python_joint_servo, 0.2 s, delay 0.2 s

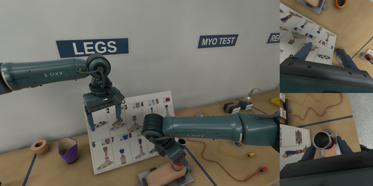R joints 89 9 -104 93 -112 103 142, 467 -65 135, 29 -46 -84, -84 -54 1, 64. L joints 107 46 -99 101 -78 91 -80, 460 207 255, -1 1 -100, -71 70 1, 88. Torso joints 395. Base. Camera 120 17 571, 87 17 -47, 19 -98 0
right.servo_j([1.554, 0.150, -1.808, 1.623, -1.948, 1.799, 2.480])
right.gripper.move(0.064)
left.servo_j([1.870, 0.801, -1.734, 1.769, -1.360, 1.596, -1.395])
left.gripper.move(0.088)
torso.move(0.395)
base.move(0.000, 0.000, 0.000)

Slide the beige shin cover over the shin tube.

right.servo_j([1.864, 0.260, -1.787, 1.699, -1.596, 1.730, 2.385])
left.servo_j([1.986, 0.934, -1.716, 1.688, -1.310, 1.745, -1.591])
